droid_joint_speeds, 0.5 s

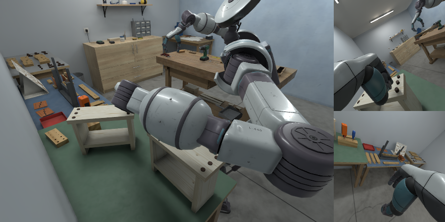R joints 134 84 -83 130 87 -75 33, 564 -338 337, -1 0 -100, 96 27 0, 70, tips 21 13 153, 30 103 155, 6 103 155. L joints 128 108 -97 122 135 -42 -52, 528 436 266, 33 -34 -88, -60 64 -47, 0, tips 29 -54 100, 26 -60 154, 8 -54 93. Torso joints 420. Base. Camera 138 998 646, 28 -80 -53, -94 -33 0

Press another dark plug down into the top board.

[0.00, 0.00, 0.00, 0.00, 0.00, 0.00, 0.00, 0.41, 0.000, 0.000, 0.000, 0.000, 0.000, 0.000, 0.000, 0.000, 0.000, -0.03, 0.01, -0.10, 0.00, 0.03, 0.08, -0.12, 1.00, 0.000, 0.000, 0.000, 0.000, 0.000, 0.000, 0.000, 0.000, 0.000, 0.000, 0.000, 0.000, 0.000]
